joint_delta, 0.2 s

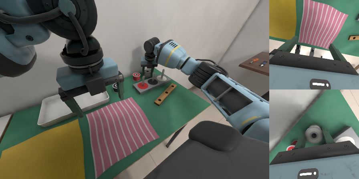R joints 115 43 -63 61 65 -93 45, 688 -431 788, 18 -10 -98, -52 -85 -1, 52. L joints 149 6 -84 93 -68 96 -90, 429 -50 939, 0 0 -100, 0 -100 0, 110. Torso joints 240. Base. Camera 235 -43 1146, 64 -39 -67, -52 -85 0

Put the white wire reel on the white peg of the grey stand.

R509501503503501488500490 L500500500501500500501500 B500500500
